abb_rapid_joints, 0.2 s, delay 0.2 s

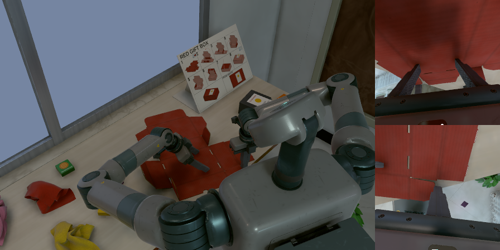R joints 82 40 -109 115 -107 73 -101, 507 -197 26, 0 -2 -100, -1 -100 2, 0. L joints 60 26 -81 88 -93 52 -39, 609 -45 19, 0 -64 -77, 100 0 0, 95. Torso joints 794. Base. Camera -373 414 1233, 68 -28 -68, -38 -93 0
T_ROB_R: MoveAbsJ [82.2,40.3,-108.9,115.2,-106.6,72.6,-100.8], vmax, fine, tool0;
T_ROB_R: g_MoveTo 0.0;
T_ROB_L: MoveAbsJ [60.1,25.8,-80.5,87.6,-93.2,51.5,-38.6], vmax, fine, tool0;
T_ROB_L: g_MoveTo 95.3;
Set_torso [794.4];
Set_base [0.0,0.0,0.0];

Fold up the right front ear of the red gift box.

T_ROB_R: MoveAbsJ [84.9,38.2,-106.4,116.6,-102.9,74.9,-98.8], vmax, fine, tool0;
T_ROB_R: g_MoveTo 0.4;
T_ROB_L: MoveAbsJ [59.5,25.1,-81.1,86.6,-93.9,51.2,-38.9], vmax, fine, tool0;
T_ROB_L: g_MoveTo 95.8;
Set_torso [793.4];
